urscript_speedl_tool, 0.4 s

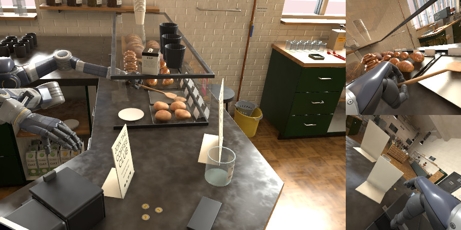R -317 548 745, 37 93 -5, 92 -38 -14, 96, tips 15 -12 123, 21 106 124, 4 106 125, -13 107 122, -28 104 102. L -159 702 1606, 42 86 29, -25 41 -88, 1, tips 17 -34 107, 19 -56 109, 7 -45 63, -10 -43 56, -22 -42 51. Camera 750, 3 49 87, 100 -5 0

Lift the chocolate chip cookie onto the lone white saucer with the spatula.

speedl(in_tool([0.000, 0.000, 0.000, 0.00, 0.00, 0.00]), a=5) # right
rq_move(0) # right
set_thumb([0.000, 0.000, 0.000]) # right
set_index([0.000, 0.000, 0.000]) # right
set_middle([0.000, 0.000, 0.000]) # right
set_ring([0.000, 0.000, 0.000]) # right
set_little([0.000, 0.000, 0.000]) # right
speedl(in_tool([0.026, 0.051, -0.014, 0.00, 0.00, 0.00]), a=5) # left
rq_move(255) # left
set_thumb([0.000, 0.000, 0.000]) # left
set_index([0.000, 0.000, 0.000]) # left
set_middle([0.000, 0.000, 0.000]) # left
set_ring([0.000, 0.000, 0.000]) # left
set_little([0.000, 0.000, 0.000]) # left
